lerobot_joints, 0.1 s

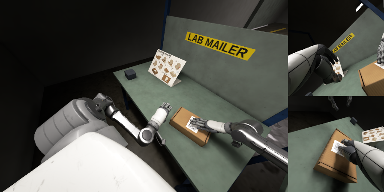R joints 58 44 -76 102 79 -46 -20, 586 -60 929, 0 -5 -100, 9 99 -5, 39, tips 30 105 101, 28 155 104, 5 166 110, -19 156 105. L joints 21 51 -81 125 -62 -92 102, 484 195 1039, 79 10 -60, -60 -8 -80, 45, tips 14 -20 134, 25 -81 135, 6 -81 135, -11 -82 131. Torso joints 866. Base. Camera 114 57 1566, 51 48 -72, 69 -73 0
{"right_j1.pos": 57.9, "right_j2.pos": 43.7, "right_j3.pos": -75.6, "right_j4.pos": 101.9, "right_j5.pos": 78.9, "right_j6.pos": -45.7, "right_j7.pos": -20.5, "right_grip.pos": 38, "right_thumb_x.pos": 30.4, "right_thumb_y.pos": 104.7, "right_thumb_z.pos": 101.1, "right_index_x.pos": 28.4, "right_index_y.pos": 155.0, "right_index_z.pos": 104.1, "right_middle_x.pos": 4.6, "right_middle_y.pos": 165.6, "right_middle_z.pos": 110.3, "right_ring_x.pos": -19.1, "right_ring_y.pos": 155.9, "right_ring_z.pos": 105.5, "left_j1.pos": 21.2, "left_j2.pos": 50.6, "left_j3.pos": -81.4, "left_j4.pos": 125.5, "left_j5.pos": -62.1, "left_j6.pos": -91.8, "left_j7.pos": 102.5, "left_grip.pos": 43, "left_thumb_x.pos": 13.6, "left_thumb_y.pos": -20.2, "left_thumb_z.pos": 133.9, "left_index_x.pos": 24.5, "left_index_y.pos": -81.0, "left_index_z.pos": 135.2, "left_middle_x.pos": 6.0, "left_middle_y.pos": -81.4, "left_middle_z.pos": 135.0, "left_ring_x.pos": -11.5, "left_ring_y.pos": -81.8, "left_ring_z.pos": 131.4, "t1.pos": 865.8, "forward.pos": 0.0, "left.pos": 0.0, "turn_left.pos": 0.0}

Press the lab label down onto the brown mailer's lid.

{"right_j1.pos": 56.7, "right_j2.pos": 42.9, "right_j3.pos": -75.9, "right_j4.pos": 100.3, "right_j5.pos": 78.5, "right_j6.pos": -44.8, "right_j7.pos": -21.8, "right_grip.pos": 38, "right_thumb_x.pos": 29.8, "right_thumb_y.pos": 104.3, "right_thumb_z.pos": 101.7, "right_index_x.pos": 28.2, "right_index_y.pos": 154.2, "right_index_z.pos": 104.6, "right_middle_x.pos": 4.7, "right_middle_y.pos": 164.7, "right_middle_z.pos": 110.9, "right_ring_x.pos": -19.0, "right_ring_y.pos": 156.7, "right_ring_z.pos": 104.7, "left_j1.pos": 21.2, "left_j2.pos": 50.6, "left_j3.pos": -81.4, "left_j4.pos": 125.4, "left_j5.pos": -62.1, "left_j6.pos": -91.8, "left_j7.pos": 102.5, "left_grip.pos": 43, "left_thumb_x.pos": 13.2, "left_thumb_y.pos": -20.5, "left_thumb_z.pos": 133.9, "left_index_x.pos": 24.5, "left_index_y.pos": -81.1, "left_index_z.pos": 135.1, "left_middle_x.pos": 6.0, "left_middle_y.pos": -81.5, "left_middle_z.pos": 135.0, "left_ring_x.pos": -11.4, "left_ring_y.pos": -81.7, "left_ring_z.pos": 131.8, "t1.pos": 865.8, "forward.pos": 0.0, "left.pos": 0.0, "turn_left.pos": 0.0}
